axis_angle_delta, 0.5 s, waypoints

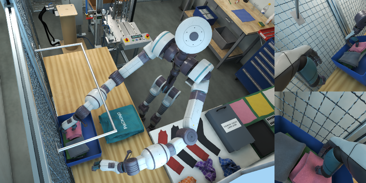R 906 -277 82, 3 -1 -100, 91 -42 3, 37, tips 21 29 153, 30 87 154, 6 86 154. L 944 144 271, 24 -25 -94, -65 68 -34, 51, tips 21 -23 153, 30 -94 154, 6 -93 154. Base. Camera 1167 328 1669, -51 -26 -82, -68 71 19

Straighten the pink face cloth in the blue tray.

right position: 0.1 0.0 0.0; rotation: 0.35 0.94 0.01 1.2; gripper: 3.9; thumb: 0.0 0.0 0.1; index: 0.0 0.0 0.0; middle: 0.0 0.4 0.0
left position: 0.0 0.0 0.0; rotation: 0.65 0.42 -0.63 0.4; gripper: 5.1; thumb: 0.0 0.1 0.0; index: 0.0 0.0 0.0
base: 0.0 0.0 0.0
